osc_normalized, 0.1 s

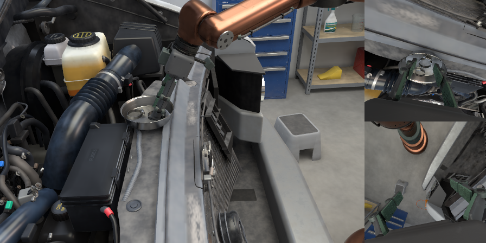R 505 77 1418, 0 0 -100, 0 100 0, 138. L 650 775 1127, 32 33 -89, -71 70 1, 54. Camera 20 1259 1575, 63 -57 -53, -70 -71 -6

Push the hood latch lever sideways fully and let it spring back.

[0.000, 0.000, 0.000, 0.000, 0.000, 0.000, -1.00, -0.065, -0.011, 0.081, -0.013, 0.016, 0.000, 0.80]
